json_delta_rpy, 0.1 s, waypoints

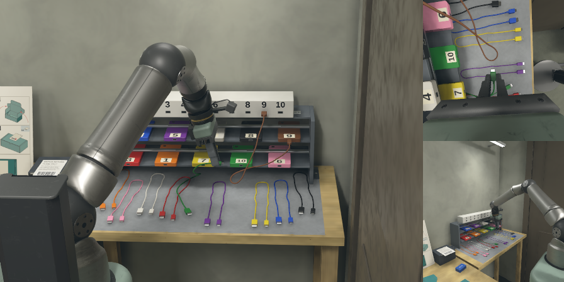R 629 -237 142, 0 -24 -97, -100 3 0, 11. Camera -1126 -412 978, 91 9 -40, 9 -100 -3

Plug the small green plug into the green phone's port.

{"arm": {"position": {"x": 16.1, "y": -25.4, "z": -2.6}, "rotation": {"roll": 0.0, "pitch": 0.1, "yaw": 36.1}, "grip": 0.00}}
